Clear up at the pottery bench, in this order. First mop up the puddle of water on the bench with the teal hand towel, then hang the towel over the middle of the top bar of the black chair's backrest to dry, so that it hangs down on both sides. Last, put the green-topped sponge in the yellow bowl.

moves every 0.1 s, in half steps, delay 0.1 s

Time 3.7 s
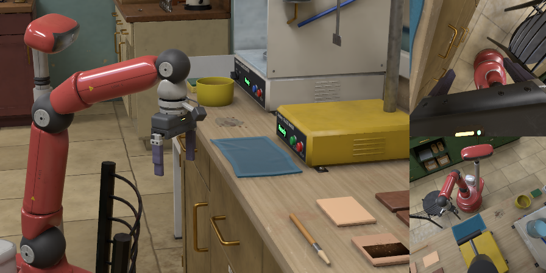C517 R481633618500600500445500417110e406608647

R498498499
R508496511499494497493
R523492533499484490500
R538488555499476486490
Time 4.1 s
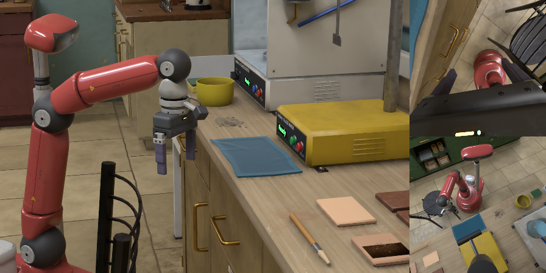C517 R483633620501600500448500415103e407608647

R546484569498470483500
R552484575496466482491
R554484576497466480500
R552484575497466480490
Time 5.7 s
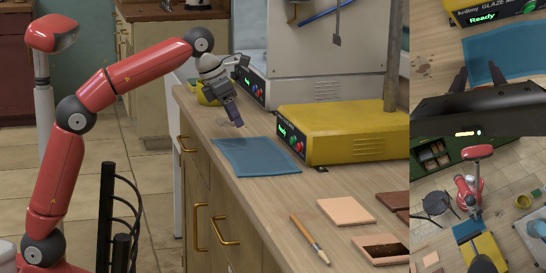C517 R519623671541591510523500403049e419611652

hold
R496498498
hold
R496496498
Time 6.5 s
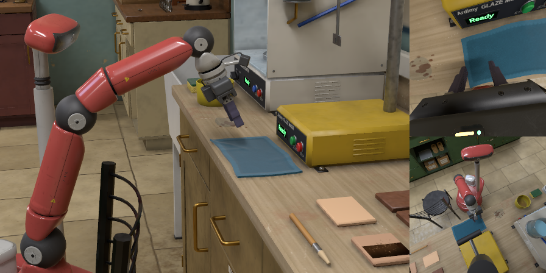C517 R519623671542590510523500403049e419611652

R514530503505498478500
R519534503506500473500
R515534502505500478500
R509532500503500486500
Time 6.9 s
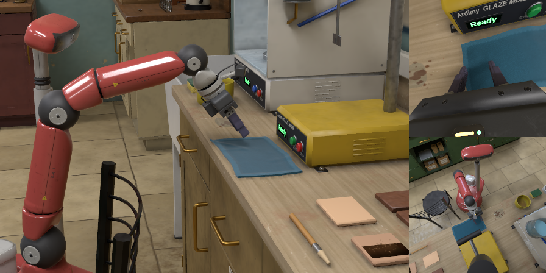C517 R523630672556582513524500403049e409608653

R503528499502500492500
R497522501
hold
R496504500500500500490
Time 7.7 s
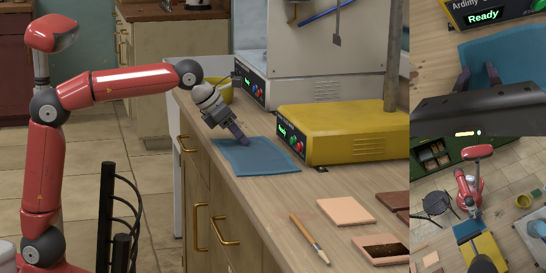C517 R523635672560578515524500403030e403608655

R496504498501500503490
R495504497499500502490
R496504500499498502490
R496504500500498500491
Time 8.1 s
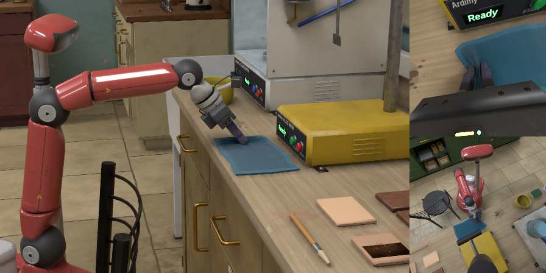C517 R523635671560579515524500403011e403608655

R496504498
hold
hold
R493482517
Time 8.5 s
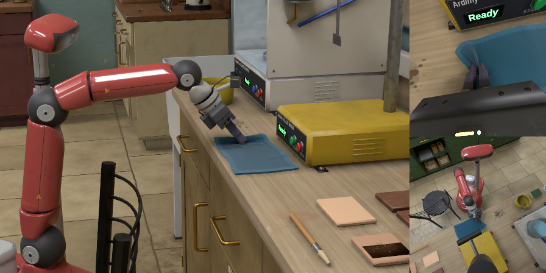C517 R523635672561578515525500403007e402607655

R490462538501502503500
R489460565499504502495
R489474583499504502500
R488490596500506500500
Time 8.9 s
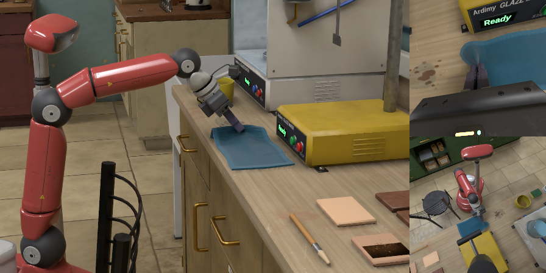C517 R521629682560579514523500403004e404608655

R489506599501506498500
R487520589
R486530575500502500500
R486528563
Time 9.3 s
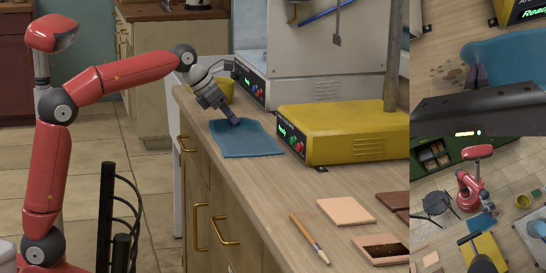C517 R519632702561579512520500402004e407608657

R487518557
R488510551
R489506549
R489506549
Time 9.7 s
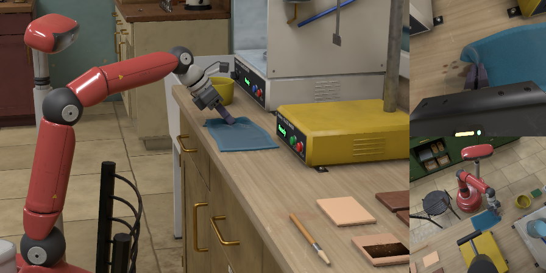C517 R517635714561578511519499402004e410609659

R490504547
R490504547
R490504547
R489502549
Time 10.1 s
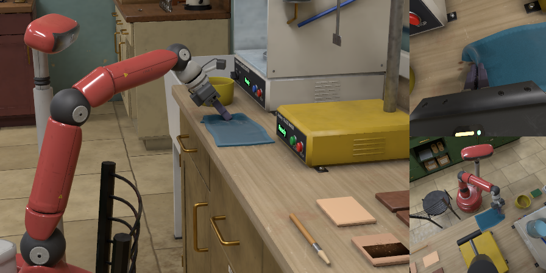C517 R515635724561579511519499402004e414610662

R489498549
R490498547
R489496544
R489498544
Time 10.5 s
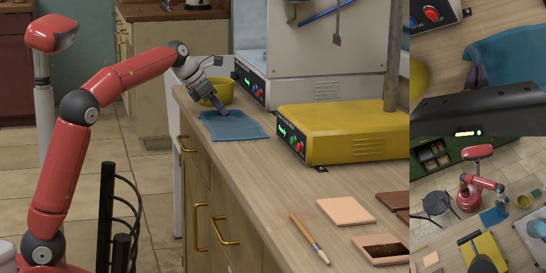C517 R513634734561579511519499402004e419612666

R488500546
R490502547
R490496543
R493472530502500496500
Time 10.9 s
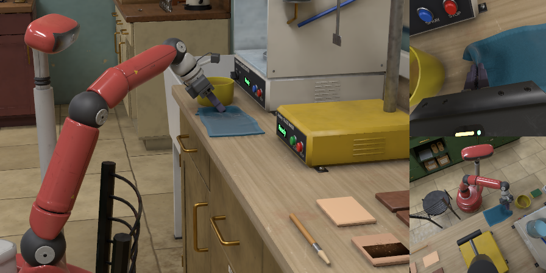C517 R510634744560579512519500402004e423614671

R494442515502500492500
R497412501504500489500
R500394488502500488500
R498390474502502488500
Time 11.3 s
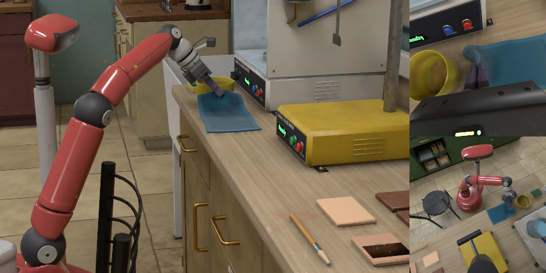C517 R510620747565575513520500402004e425616676

R495394459502506485500
R492406436501514487500
R488420418501520489500
R486436405499522493500
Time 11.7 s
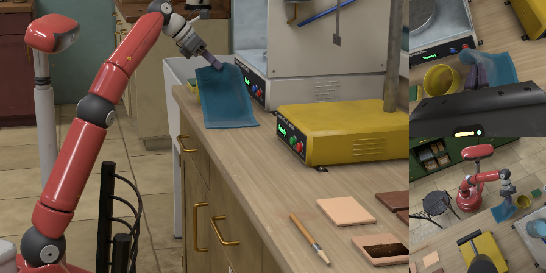C517 R509599737572569509513500401004e426618681

R482448396498524495500
R484454393500526496500
R482456392501526494500
R482462392500526496500
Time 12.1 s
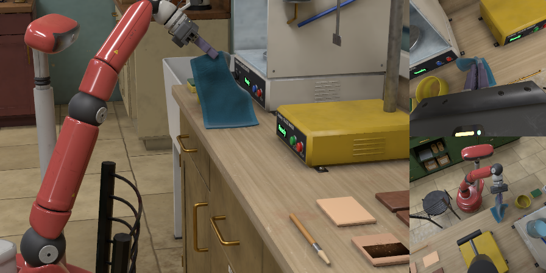C517 R506587715576565496496500400004e422615676

R478464390498528495500
R479470388497528496500
R479474385499530497500
R479480385501530498500
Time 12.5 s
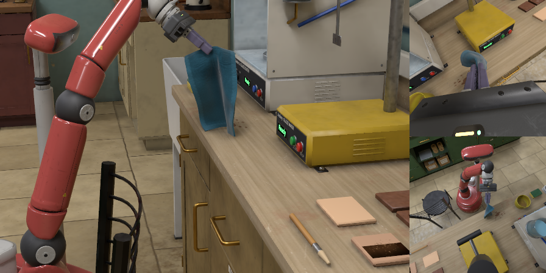C517 R502580691575563481476499403004e416611668

R476488386499530497500
R475494384499530497500
R475498384499530497500
R474504385500532500500
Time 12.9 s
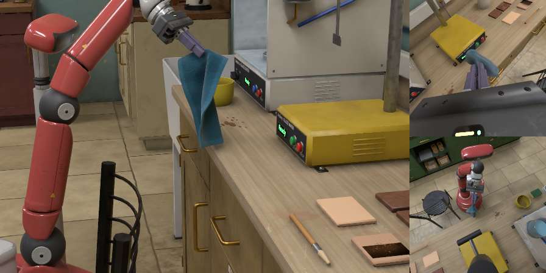C517 R497578666570562465455500411004e407608661

R474510385500532500500
R474514385500532500500
R473516387500532500500
R473516387500532500500
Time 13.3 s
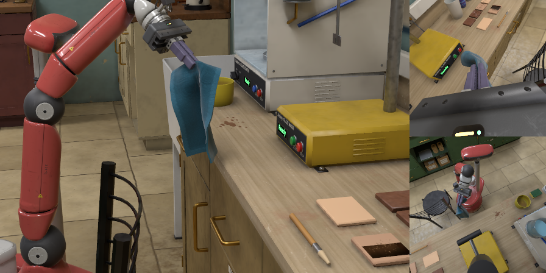C517 R492580641560562449436500424004e399607657

R473516391500530500500
R476512407500526500500
R481508430500520500500
R489504462
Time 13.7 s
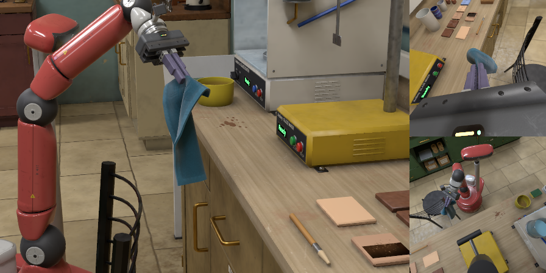C517 R487584619549562439422500438004e395607655

R495500488498504499500
hold
hold
hold
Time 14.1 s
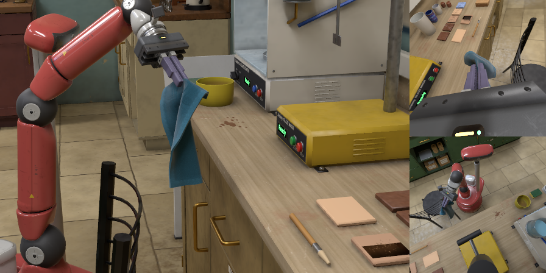C517 R487584617547561437420500440004e395607655

hold
hold
hold
hold
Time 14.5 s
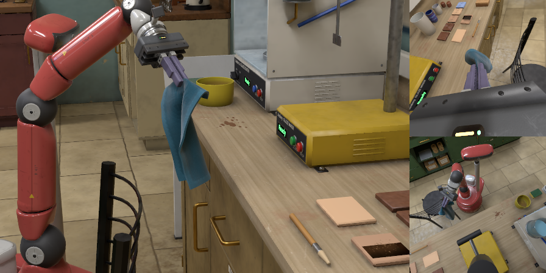C517 R487584617547561437420500440004e395607655

hold
hold
hold
hold
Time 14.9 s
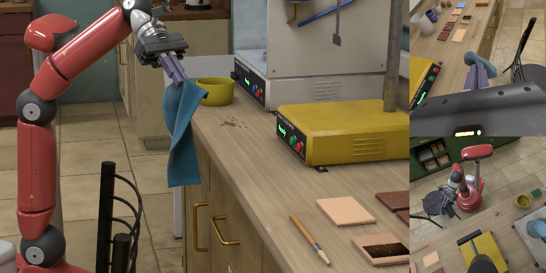C517 R487584617547561437420500440004e395607655

hold
hold
hold
hold
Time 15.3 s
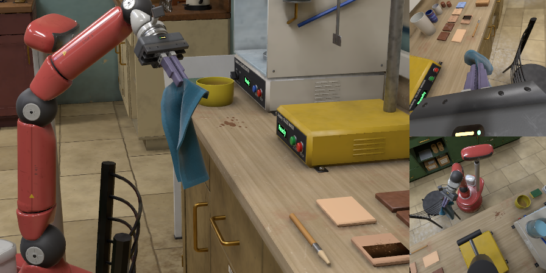C517 R487584617547561437420500440004e395607655

hold
hold
hold
hold
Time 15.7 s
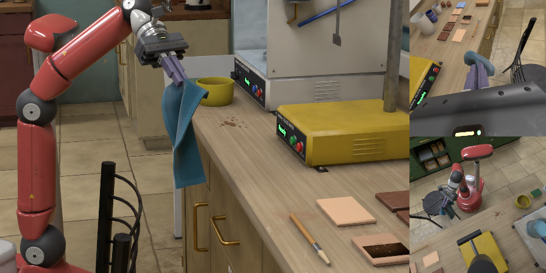C517 R487584617547561437420500440004e395607655

hold
hold
hold
hold
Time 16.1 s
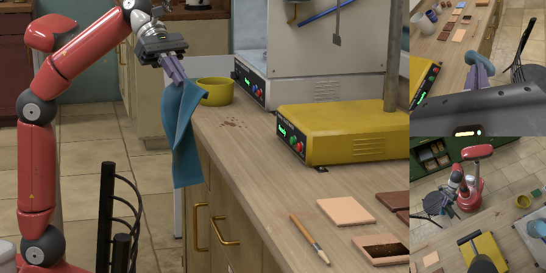C517 R487584617547561437420500440004e395607655

hold
hold
hold
hold
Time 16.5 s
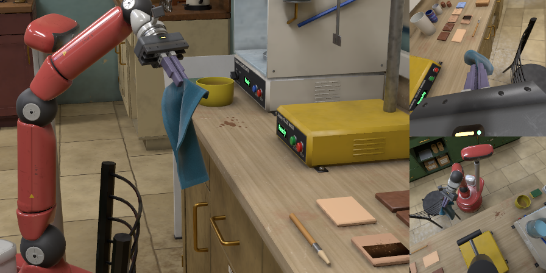C517 R487584617547561437420500440004e395607655

hold
hold
hold
hold
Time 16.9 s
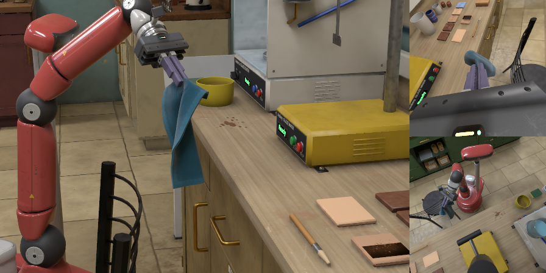C517 R487584617547561437420500440004e395607655

hold
hold
hold
hold
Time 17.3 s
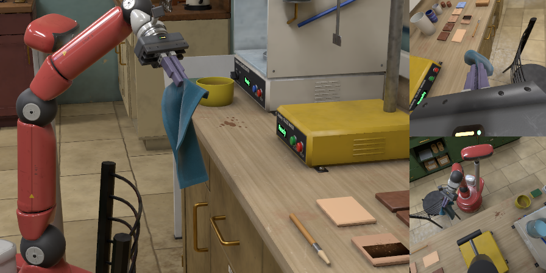C517 R487584617547561437420500440004e395607655

hold
hold
hold
hold
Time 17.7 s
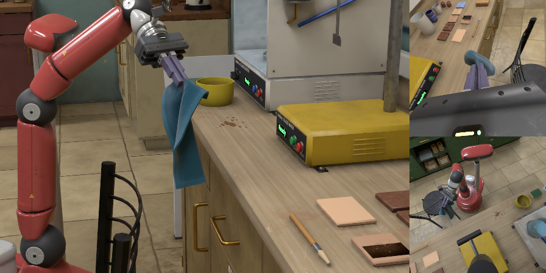C517 R487584617547561437420500440004e395607655

hold
hold
hold
hold
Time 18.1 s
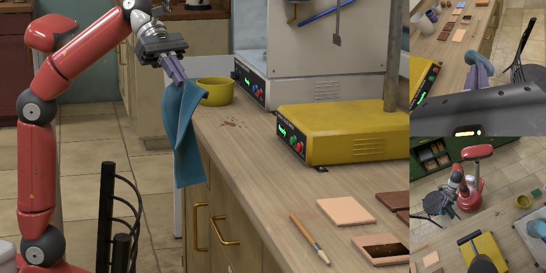C517 R487584617547561437420500440004e395607655

hold
hold
hold
hold
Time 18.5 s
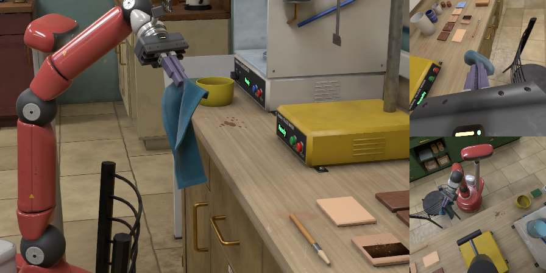C517 R487584617547561437420500440004e395607655

hold
hold
hold
hold
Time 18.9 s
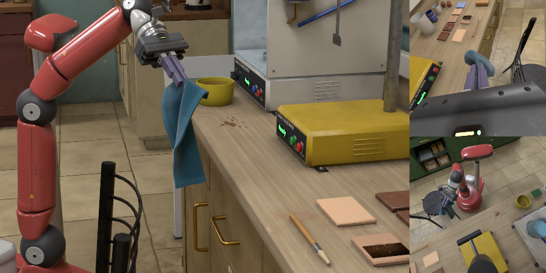C517 R487584617547561437420500440004e395607655

hold
hold
hold
hold
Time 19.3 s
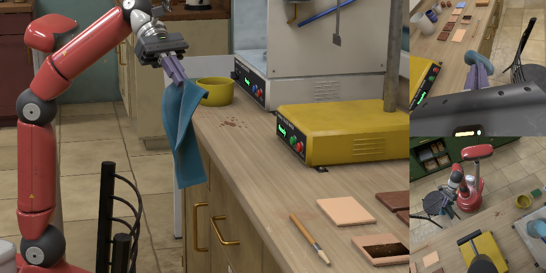C517 R487584617547561437420500440004e395607655

hold
hold
hold
hold
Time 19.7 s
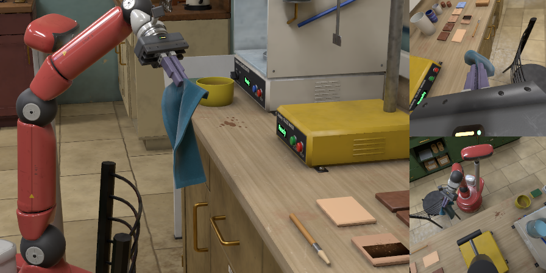C517 R487584617547561437420500440004e395607655

R498512467502506501500
R500524434504508502500
R501532411504510502500
R501536402504512502500
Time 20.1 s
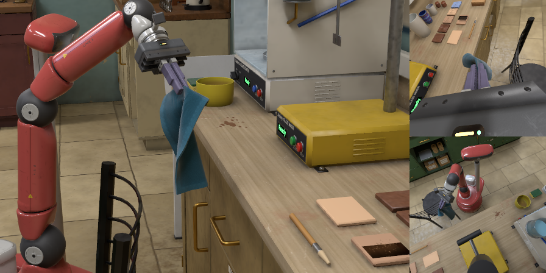C517 R487588608544563436418500443004e395607654

R501538398505514503500
R500538397505512503500
R496538400504512502500
R490538403504512500500
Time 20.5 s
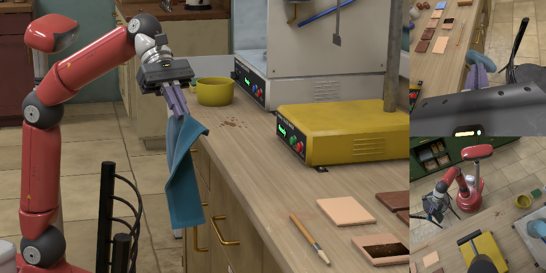C517 R488596585537566435413500451004e399607651

R476540411504512500500
R459542420505512498500
R442540436506510497500
R430538450507508495500
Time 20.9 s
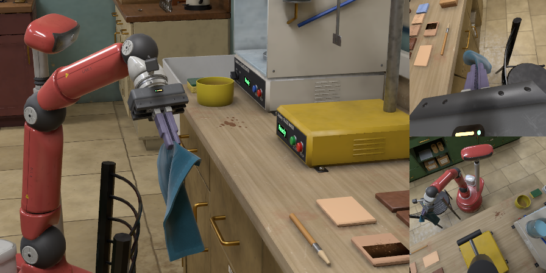C517 R482606567532569435409502458004e401608648

R425538461507508492500
R427538467509506489500
R434538475512504486500
R442536482514502483500
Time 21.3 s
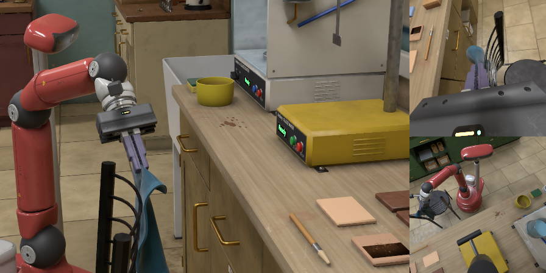C517 R467614558534570438408511463004e392607652

R448536487515500481500
R455538491518498480500
R469542494518498480500
R484546496516498484500
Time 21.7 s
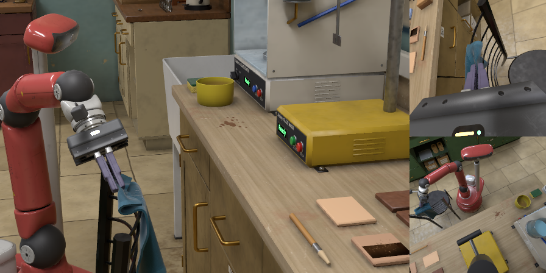C517 R457623556544572446411528464004e384607655

R494546499514496487500
R500540500510496490500
R500524500506498494500
hold
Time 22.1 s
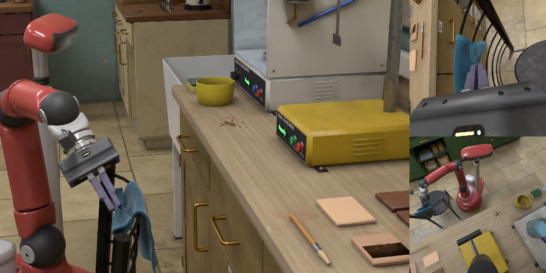C517 R456632555552572454415539465004e381607655

hold
hold
hold
hold
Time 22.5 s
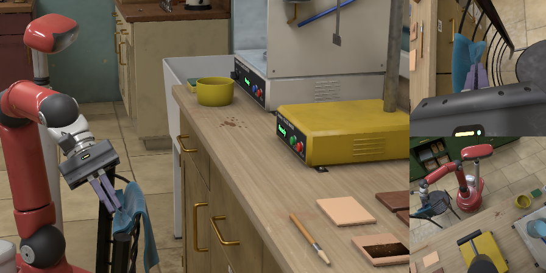C517 R456632555552572454415539465004e381607655

R502500501
hold
hold
hold
